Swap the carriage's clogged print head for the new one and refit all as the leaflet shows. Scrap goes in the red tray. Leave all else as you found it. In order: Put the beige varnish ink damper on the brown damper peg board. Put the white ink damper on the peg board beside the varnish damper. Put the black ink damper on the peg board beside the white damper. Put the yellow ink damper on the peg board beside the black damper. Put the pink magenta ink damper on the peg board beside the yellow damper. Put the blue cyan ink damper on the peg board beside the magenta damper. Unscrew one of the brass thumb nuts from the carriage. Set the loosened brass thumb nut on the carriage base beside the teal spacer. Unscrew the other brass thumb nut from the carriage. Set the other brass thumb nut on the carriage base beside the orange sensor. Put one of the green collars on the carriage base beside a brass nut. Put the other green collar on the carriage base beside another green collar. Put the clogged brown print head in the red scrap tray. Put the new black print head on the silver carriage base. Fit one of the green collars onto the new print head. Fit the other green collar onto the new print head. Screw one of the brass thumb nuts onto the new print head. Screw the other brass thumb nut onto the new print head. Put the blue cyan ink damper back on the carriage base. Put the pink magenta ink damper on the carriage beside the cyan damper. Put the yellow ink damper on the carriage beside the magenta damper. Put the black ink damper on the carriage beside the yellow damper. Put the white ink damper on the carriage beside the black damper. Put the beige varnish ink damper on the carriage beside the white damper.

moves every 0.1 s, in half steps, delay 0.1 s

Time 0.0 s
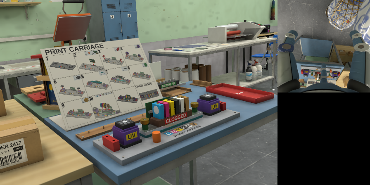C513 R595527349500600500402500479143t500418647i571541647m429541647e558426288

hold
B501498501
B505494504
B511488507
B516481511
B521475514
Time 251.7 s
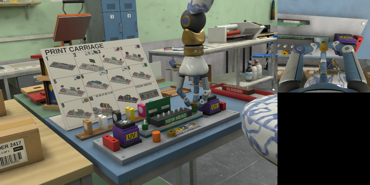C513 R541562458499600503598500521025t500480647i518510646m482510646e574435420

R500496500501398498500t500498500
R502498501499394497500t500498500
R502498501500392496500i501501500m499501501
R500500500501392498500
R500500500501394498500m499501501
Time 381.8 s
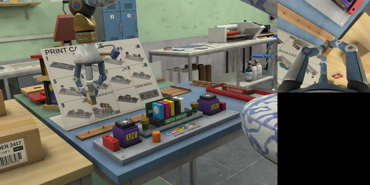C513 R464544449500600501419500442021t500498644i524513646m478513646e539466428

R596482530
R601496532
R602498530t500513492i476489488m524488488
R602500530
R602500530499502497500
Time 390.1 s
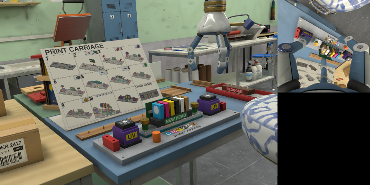C513 R552532443494600497419493442086t500450646i545526647m456526647e606425401

hold
Ri499500500
hold
hold
hold
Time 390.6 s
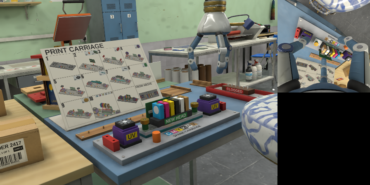C513 R552532443494600497419493442086t500450647i544526647m456526647e606425401

done
